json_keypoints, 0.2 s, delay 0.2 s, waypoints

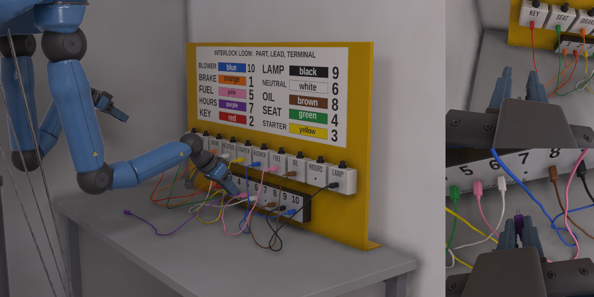R 609 -198 115, 68 0 -74, 0 -100 0, 13. L 473 313 310, 81 -7 -58, -9 -100 0, 24. Base. Camera -450 -1723 596, 55 82 -18, 83 -56 -2
{"right": {"points": [528.0, -198.5, 202.9, 609.1, -181.8, 114.6, 609.2, -214.6, 114.5]}, "left": {"points": [374.8, 322.1, 379.3, 470.6, 291.4, 310.3, 474.5, 335.0, 310.2]}, "base": [0.0, 0.0, 0.000]}

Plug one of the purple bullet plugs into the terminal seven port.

{"right": {"points": [592.8, -220.6, 166.9, 673.9, -210.2, 78.6, 673.9, -230.2, 78.5]}, "left": {"points": [375.5, 321.9, 379.4, 471.2, 291.0, 310.4, 475.2, 334.5, 310.3]}, "base": [0.6, 0.1, -0.001]}
